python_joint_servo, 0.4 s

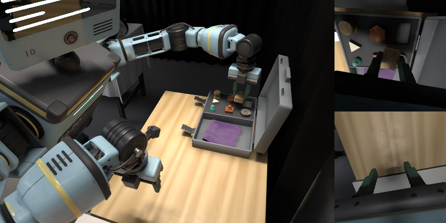R joints 143 52 -96 117 109 -83 -26, 456 -192 138, 0 19 -98, 100 1 0, 61. L joints 132 37 -93 61 96 -95 104, 654 326 105, -1 -1 -100, 98 -18 0, 35. Torso joints 293. Base. Camera 661 -493 667, -30 72 -63, 94 33 -7
right.servo_j([2.501, 0.906, -1.673, 2.041, 1.907, -1.454, -0.452])
right.gripper.move(0.061)
left.servo_j([2.311, 0.645, -1.630, 1.072, 1.673, -1.649, 1.815])
left.gripper.move(0.035)
torso.move(0.293)
base.move(0.000, 0.000, 0.000)

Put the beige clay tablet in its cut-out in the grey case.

right.servo_j([2.503, 0.906, -1.672, 2.041, 1.909, -1.456, -0.452])
left.servo_j([2.305, 0.554, -1.644, 0.775, 1.657, -1.648, 1.777])
left.gripper.move(0.029)
torso.move(0.292)
